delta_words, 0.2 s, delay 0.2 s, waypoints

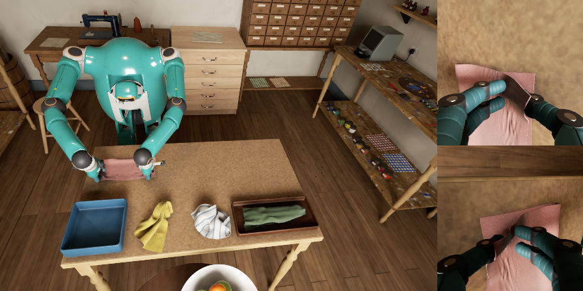R -492 972 792, -6 89 46, -12 -46 88, 11, tips 0 -14 145, 12 14 147, -12 13 146. L -270 975 820, -7 89 45, 12 45 -88, 10, tips 0 14 145, 12 -13 146, -12 -13 146. Base. Camera 1000, 5 69 72, 100 -7 0

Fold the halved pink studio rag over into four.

R right 1 near 8 tipnear 4 cw 1 tipright 1 open 8t500496500i500504500m500505500 L up 1 near 7 tipnear 4 open 8t500504500i500496500m500495500 B499500500
